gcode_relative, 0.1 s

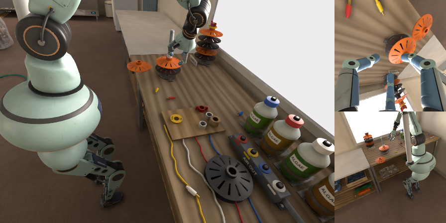R 483 5 987, 14 47 -87, 23 84 49, 56, tips 0 -36 147, 31 18 147, -31 18 146. Base. Camera 6 -614 1324, 44 60 -67, 85 -51 10

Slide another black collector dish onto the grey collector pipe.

G91 G1 X-6.6 Y-28.1 Z-4.0 A-1.2 B0.4 C0.2 S56.0
